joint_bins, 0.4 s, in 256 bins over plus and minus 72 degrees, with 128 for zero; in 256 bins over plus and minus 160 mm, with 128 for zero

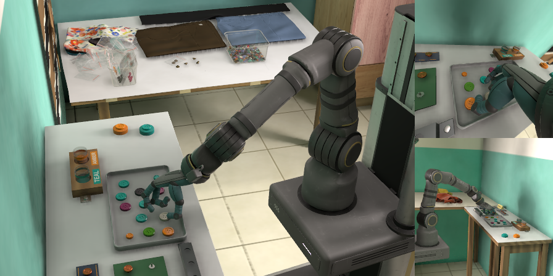R joints -21 2 -7 115 -42 34 109, 518 64 32, 34 32 -89, 58 -81 -7, 21, tips 14 16 91, 14 63 92, 5 37 62. Torso joints 332. Base. Camera 758 932 847, -30 -76 -57, -93 37 0

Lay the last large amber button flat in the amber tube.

125 128 131 128 125 133 136 68 128 128 128 128 128 128 128 128 128 128 128 128 128
